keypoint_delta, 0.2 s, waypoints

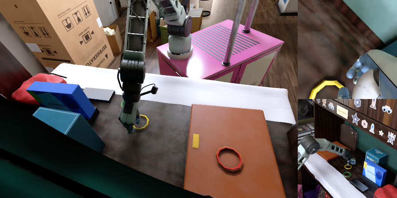R -130 509 321, 0 100 -1, -35 -1 -94, 11, tips 14 22 90, 14 56 91, 5 36 62, -8 33 56, -18 33 50. Camera 526, -11 74 67, 99 15 0

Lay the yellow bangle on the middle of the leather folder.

R499504499503499504499499496t500500500i500500500m500500499r500500500l500500500
